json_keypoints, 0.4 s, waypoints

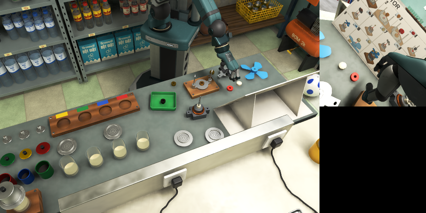R 352 484 887, 1 0 -100, 53 85 0, 25, tips 16 19 106, 16 74 107, 6 43 74. Base. Camera 1287 560 1784, -56 -26 -79, -42 91 0
{"arm": {"points": [351.1, 484.3, 1007.2, 339.9, 465.0, 887.2, 363.6, 502.8, 887.2], "thumb": [16.1, 19.2, 106.4], "index": [16.4, 74.3, 107.4], "middle": [6.0, 43.5, 74.3]}, "base": [0.0, 0.0, 0.000]}

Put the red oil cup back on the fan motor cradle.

{"arm": {"points": [339.7, 508.2, 948.7, 328.6, 488.9, 828.7, 351.4, 528.0, 828.8], "thumb": [16.1, 19.5, 106.4], "index": [16.2, 74.2, 107.5], "middle": [5.7, 43.7, 73.6]}}
